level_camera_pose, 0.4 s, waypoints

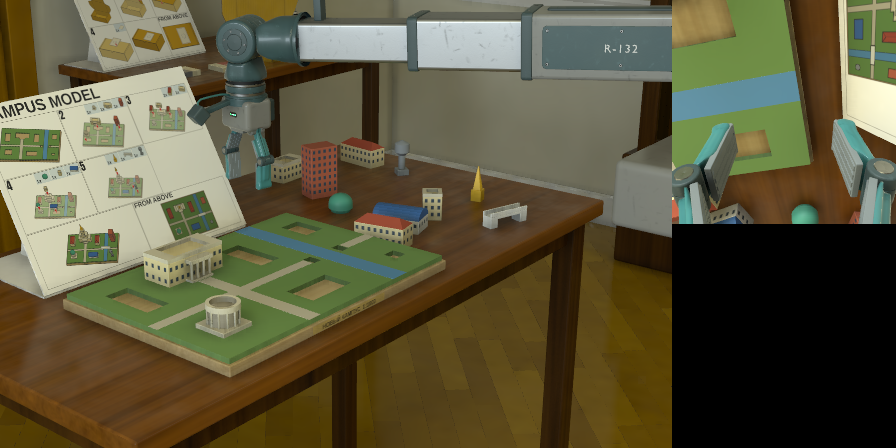R -146 529 1742, 0 100 0, -67 0 74, 68. Base. Camera 646, 0 33 94, 100 0 0
R463632685500600500433500574068 B500500500

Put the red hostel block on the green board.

R480629723500600500442500582068
